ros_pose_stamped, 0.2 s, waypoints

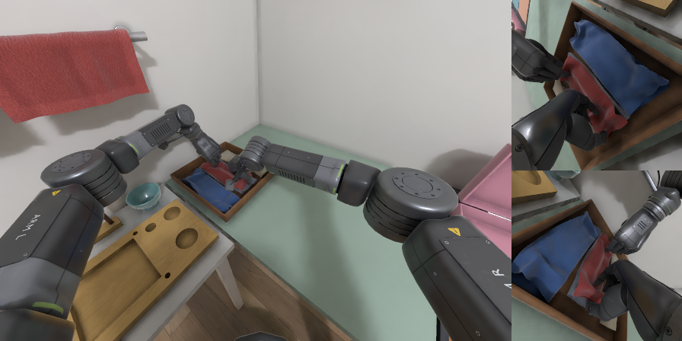R 608 171 813, 27 -13 -95, 46 89 1, 21, tips 15 22 124, 15 72 126, 6 44 74, -10 40 66, -22 39 59. L 691 333 818, 51 18 -84, 39 83 41, 21, tips 15 -22 124, 15 -71 125, 6 -44 74, -10 -40 66, -22 -39 60. Base. Head 12 32. Camera 173 21 1261, 73 17 -66, 20 -98 -3
right_pose: {position: {x: 0.6081, y: 0.1715, z: 0.8133}, orientation: {x: 0.235, y: 0.960, z: -0.031, w: 0.150}}
right_gripper: {position: 0.0206}
right_thumb: {thumb_x: 0.0152, thumb_y: 0.0220, thumb_z: 0.1245}
right_index: {index_x: 0.0150, index_y: 0.0717, index_z: 0.1256}
right_middle: {middle_x: 0.0060, middle_y: 0.0436, middle_z: 0.0741}
right_ring: {ring_x: -0.0100, ring_y: 0.0400, ring_z: 0.0660}
right_little: {little_x: -0.0217, little_y: 0.0392, little_z: 0.0594}
left_pose: {position: {x: 0.6907, y: 0.3332, z: 0.8177}, orientation: {x: 0.250, y: 0.927, z: 0.158, w: 0.232}}
left_gripper: {position: 0.0206}
left_thumb: {thumb_x: 0.0151, thumb_y: -0.0219, thumb_z: 0.1243}
left_index: {index_x: 0.0150, index_y: -0.0714, index_z: 0.1251}
left_middle: {middle_x: 0.0063, middle_y: -0.0436, middle_z: 0.0740}
left_ring: {ring_x: -0.0100, ring_y: -0.0401, ring_z: 0.0659}
left_little: {little_x: -0.0216, little_y: -0.0392, little_z: 0.0596}
base: {forward: 0.0000, left: 0.0000, turn_left: 0.000}
head: {pan: 0.202, tilt: 0.550}

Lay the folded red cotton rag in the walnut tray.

right_pose: {position: {x: 0.6063, y: 0.1681, z: 0.8146}, orientation: {x: 0.233, y: 0.960, z: -0.029, w: 0.152}}
right_gripper: {position: 0.0208}
right_thumb: {thumb_x: 0.0152, thumb_y: 0.0224, thumb_z: 0.1244}
right_index: {index_x: 0.0146, index_y: 0.0711, index_z: 0.1253}
right_middle: {middle_x: 0.0058, middle_y: 0.0438, middle_z: 0.0743}
right_ring: {ring_x: -0.0100, ring_y: 0.0400, ring_z: 0.0661}
right_little: {little_x: -0.0217, little_y: 0.0391, little_z: 0.0594}
left_pose: {position: {x: 0.6929, y: 0.3370, z: 0.8200}, orientation: {x: 0.251, y: 0.925, z: 0.163, w: 0.233}}
left_gripper: {position: 0.0208}
left_thumb: {thumb_x: 0.0150, thumb_y: -0.0222, thumb_z: 0.1243}
left_index: {index_x: 0.0146, index_y: -0.0716, index_z: 0.1253}
left_middle: {middle_x: 0.0061, middle_y: -0.0439, middle_z: 0.0734}
left_ring: {ring_x: -0.0101, ring_y: -0.0400, ring_z: 0.0651}
left_little: {little_x: -0.0209, little_y: -0.0395, little_z: 0.0590}
base: {forward: 0.0001, left: 0.0001, turn_left: 0.000}
head: {pan: 0.198, tilt: 0.547}
